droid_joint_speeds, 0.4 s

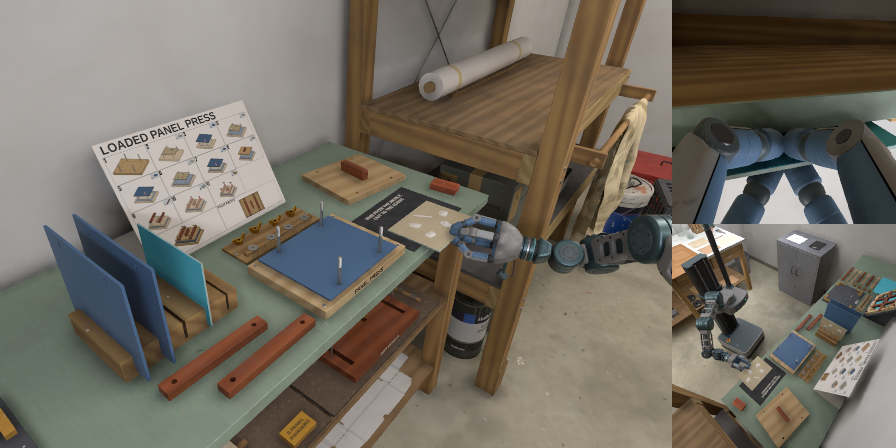R joints 72 -10 83 61 -76 -18 -98, 640 -473 8, 99 10 0, -7 71 70, 6, tips 0 -12 157, 12 0 158, 0 13 157, -13 0 157. Torso joints 545. Base. Camera 469 561 666, 38 -75 -54, -89 -46 2

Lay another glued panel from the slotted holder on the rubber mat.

[-0.01, 0.01, 0.04, -0.04, 0.00, 0.00, 0.00, 0.80, 0.000, -0.040, 0.001, 0.040, 0.000, -0.003, 0.000, 0.038, -0.003, -0.036, 0.000, -0.001, 0.000, 0.000, 0.000, 0.000]
